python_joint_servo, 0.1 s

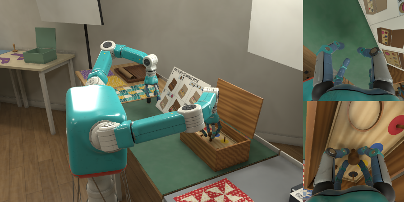R joints 100 35 -83 69 -80 86 -118, 565 -114 94, 4 -2 -100, 99 -14 4, 34, tips 0 -22 122, 22 0 123, 0 25 123, -25 0 123. L joints 125 88 -110 120 -66 80 69, 389 328 162, 1 0 -100, 94 35 1, 29, tips 0 21 123, 37 0 123, 0 -21 123, -75 0 122. Torso joints 330. Base. Camera -36 -1225 825, 24 88 -40, 96 -28 -3
right.servo_j([1.752, 0.617, -1.456, 1.212, -1.392, 1.498, -2.064])
right.gripper.move(0.034)
right.move_thumb(0.000, -0.022, 0.122)
right.move_index(0.022, 0.000, 0.123)
right.move_middle(0.000, 0.025, 0.123)
right.move_ring(-0.025, 0.000, 0.123)
left.servo_j([2.178, 1.534, -1.913, 2.099, -1.151, 1.393, 1.210])
left.gripper.move(0.029)
left.move_thumb(0.000, 0.021, 0.123)
left.move_index(0.037, 0.000, 0.123)
left.move_middle(0.000, -0.021, 0.123)
left.move_ring(-0.075, 0.000, 0.122)
torso.move(0.330)
base.move(0.000, 0.000, 0.000)

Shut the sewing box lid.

right.gripper.move(0.066)
right.move_thumb(0.000, -0.039, 0.123)
right.move_index(0.040, 0.000, 0.123)
right.move_middle(0.000, 0.041, 0.123)
right.move_ring(-0.040, 0.000, 0.123)
left.gripper.move(0.030)
left.move_thumb(0.000, 0.022, 0.123)
left.move_index(0.037, 0.000, 0.124)
left.move_middle(0.000, -0.022, 0.123)
